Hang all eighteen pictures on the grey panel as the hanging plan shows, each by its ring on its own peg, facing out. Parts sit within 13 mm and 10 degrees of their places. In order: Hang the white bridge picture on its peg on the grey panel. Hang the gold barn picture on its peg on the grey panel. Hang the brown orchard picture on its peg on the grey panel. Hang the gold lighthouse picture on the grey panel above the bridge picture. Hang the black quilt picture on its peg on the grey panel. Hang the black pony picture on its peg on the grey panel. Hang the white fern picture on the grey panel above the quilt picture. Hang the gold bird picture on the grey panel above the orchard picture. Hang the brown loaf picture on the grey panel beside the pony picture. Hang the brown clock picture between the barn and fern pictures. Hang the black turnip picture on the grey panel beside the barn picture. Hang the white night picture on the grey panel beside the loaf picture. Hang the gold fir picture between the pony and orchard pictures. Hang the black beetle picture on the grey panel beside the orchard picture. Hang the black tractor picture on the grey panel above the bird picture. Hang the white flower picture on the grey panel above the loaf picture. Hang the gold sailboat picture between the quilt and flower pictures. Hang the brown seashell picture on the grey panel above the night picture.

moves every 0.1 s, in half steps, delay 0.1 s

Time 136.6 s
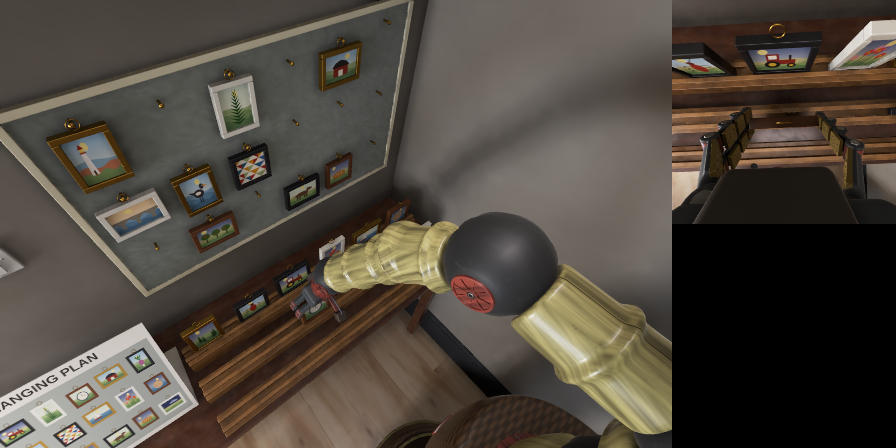C551 R486726361481594526580500560099e545578297

R498502494
hold
R499504498
R500502500
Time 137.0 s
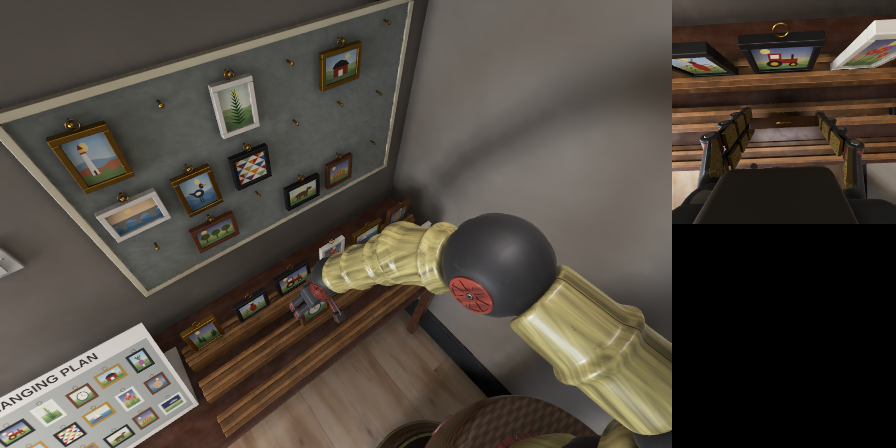C551 R485726360481595526580500560099e545578297

R501502502
hold
R501502502
hold
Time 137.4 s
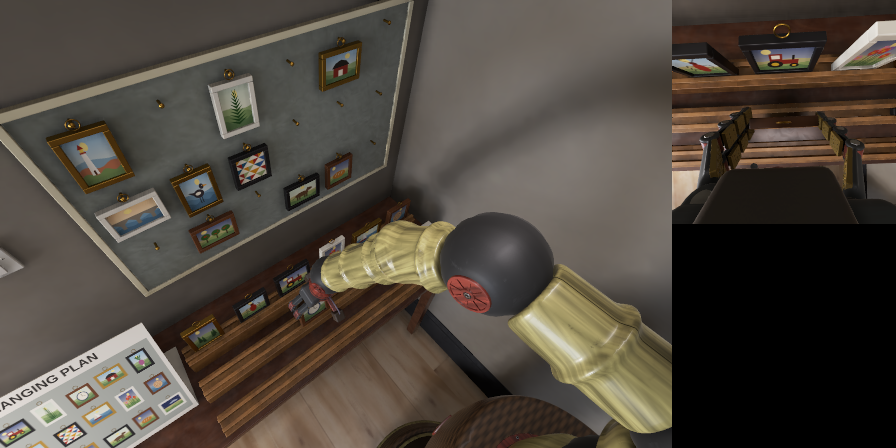C551 R485726360481595525580500560099e544578298

R499502502
hold
hold
R500500500
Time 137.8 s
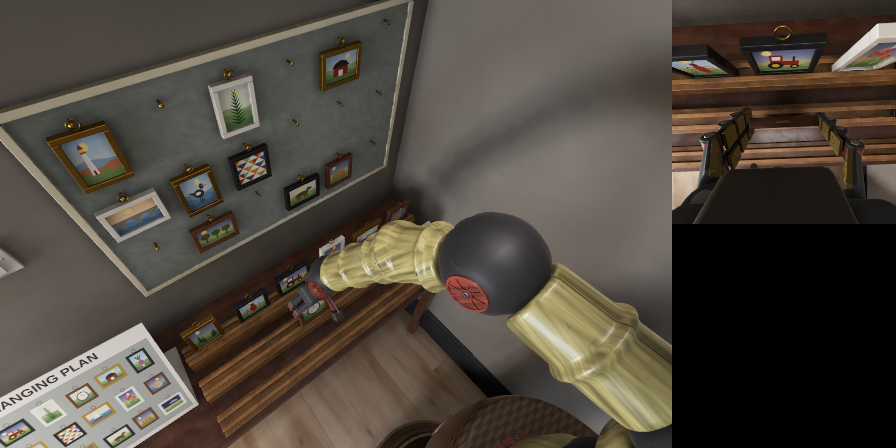C551 R484726361481595525580500560099e544578298

R502500499
hold
R504500501
R504502501500498500500
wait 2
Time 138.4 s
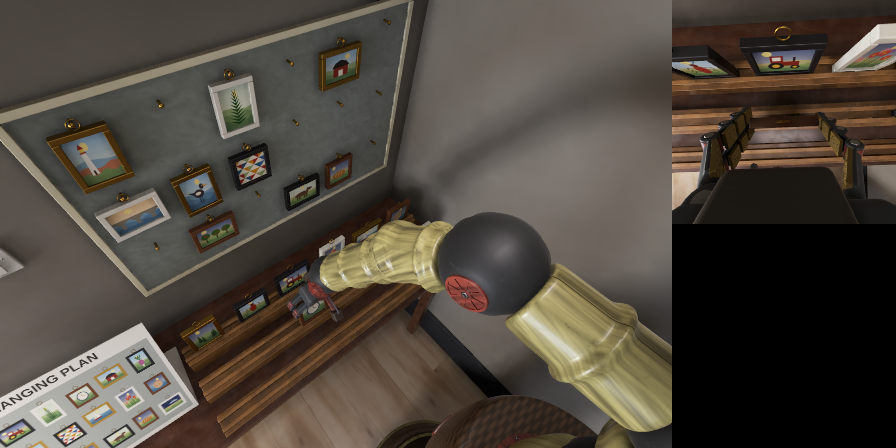C551 R484726361481595525580500560099e544578298

R502500501
R503502503
R504502505
hold
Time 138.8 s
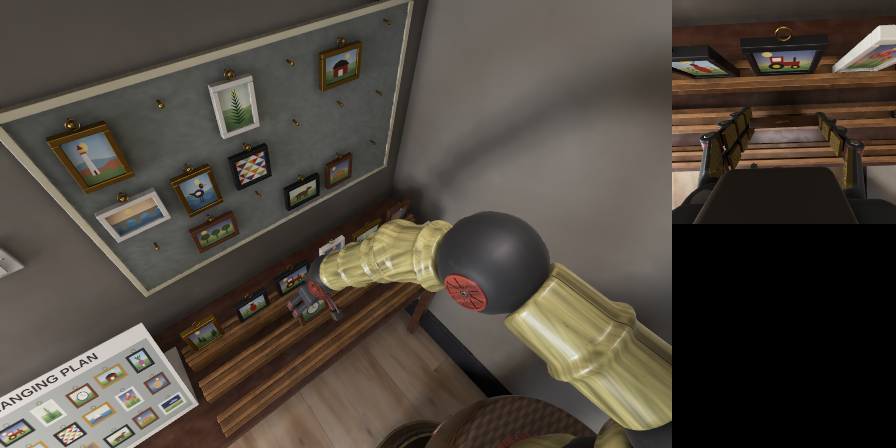C551 R484726361481595525580500560099e544578298

R504500501
R504500499
R503500497502502499500
hold
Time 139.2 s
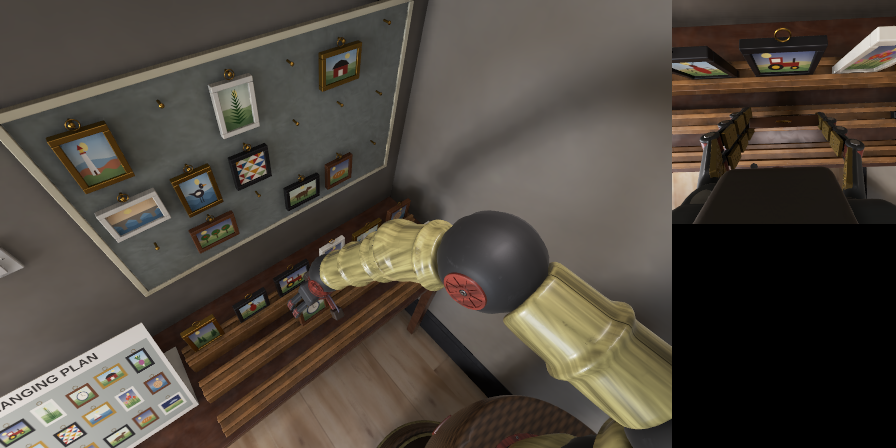C551 R484726362481595525580500560099e544578298

R502502499
R502502501
R503502503
hold
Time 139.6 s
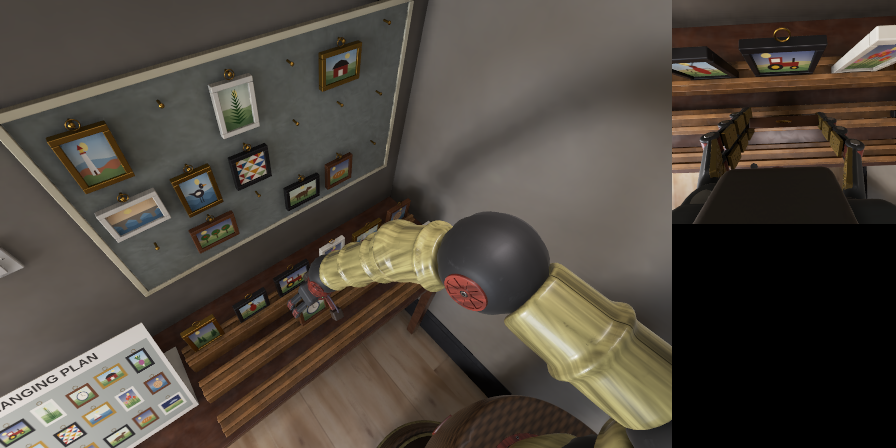C551 R484726361481595525580500560099e544579298

hold
R504500501
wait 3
R505502503
R506502507
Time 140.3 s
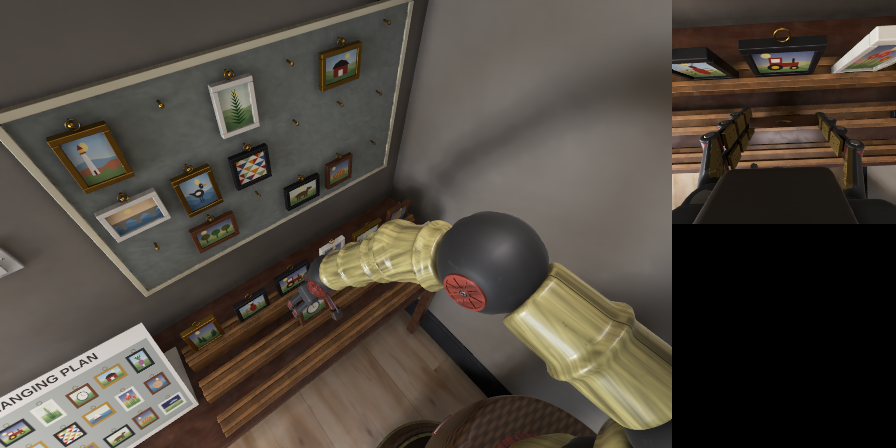C551 R484726362481595525580500560099e544579298

R508502506
R507500504
R504500499
hold
